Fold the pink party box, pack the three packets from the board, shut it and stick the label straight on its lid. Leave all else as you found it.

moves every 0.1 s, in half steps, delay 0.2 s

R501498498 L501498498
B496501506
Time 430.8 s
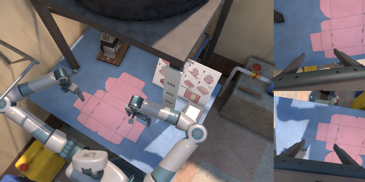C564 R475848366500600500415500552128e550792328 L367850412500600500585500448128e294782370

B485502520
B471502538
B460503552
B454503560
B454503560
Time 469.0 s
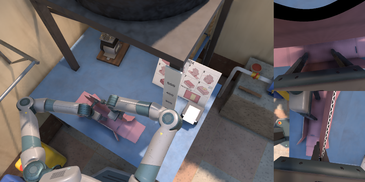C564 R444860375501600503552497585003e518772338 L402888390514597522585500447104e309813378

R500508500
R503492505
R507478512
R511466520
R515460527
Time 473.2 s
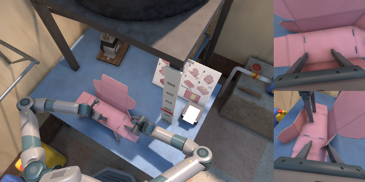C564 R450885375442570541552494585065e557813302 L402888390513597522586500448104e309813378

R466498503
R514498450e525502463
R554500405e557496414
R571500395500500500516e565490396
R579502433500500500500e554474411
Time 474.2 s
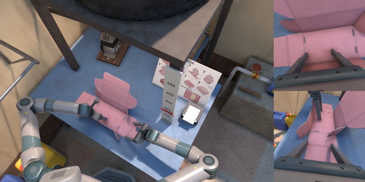C564 R456885359439570537552500586100e564811289 L402888390513597522586500448104e309813378

R439498464
R447500504
R488500544e485490539
R532500569
R555498576
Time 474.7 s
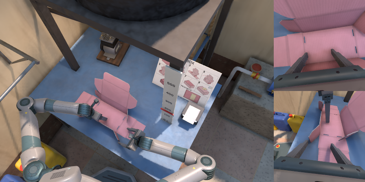C564 R446885353439571537552500586101e561819293 L402888390513597522586500448104e309813378

R550498574
R518500563
R485500552500500500483
R454500545e464506561
R438500545500500500490e456512569
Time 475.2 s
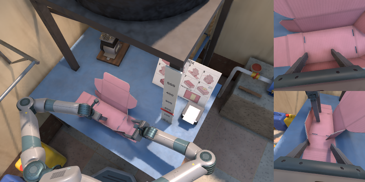C564 R453885368439570536551500586086e560811297 L402888390513597522586500448104e309813378

R426498548e448516575
R424500547
R434500542
R448500531500502500513
R465498519
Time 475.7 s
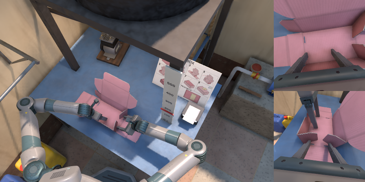C564 R439885377439571536551500586076e550814312 L402888390513597522586500448104e309813378

R481500509500500500525
R492500506502500501500
R497500503
hold
R502500499
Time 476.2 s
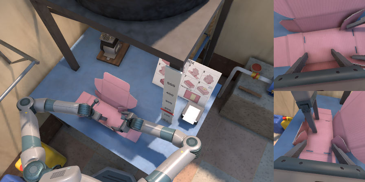C564 R434885380439571536552500586111e547816315 L402888390513597522586500448104e309813378

R513500491
R530500481500500500490
R560500463500500500490e543480450
R580500452500500500465e557472431
R568500459
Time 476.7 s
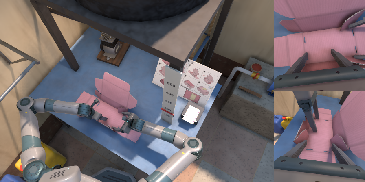C564 R438885377439570537552500586111e550816311 L402888390513597522586500448104e309813378

R536500477
R510502493
hold
R500500500498500499500
hold
